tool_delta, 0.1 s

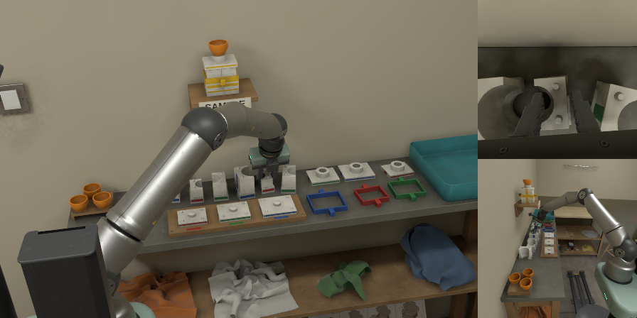R 35 894 1491, -9 91 40, 97 0 23, 33. Base. Camera 936, -3 49 87, 100 6 0

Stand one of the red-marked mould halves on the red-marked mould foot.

R499500500500501500477
